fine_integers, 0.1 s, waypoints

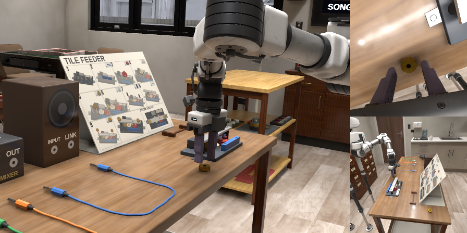R 567 -29 40, 0 1 -100, -33 -94 -1, 42. Base. Camera 275 961 373, 35 -91 -22, -93 -37 5
56668,-2853,4005,-30889,5305,-29,4229,0,0,0

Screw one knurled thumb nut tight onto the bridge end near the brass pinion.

56570,-2841,3499,-30926,5419,-19,4229,-60,28,2
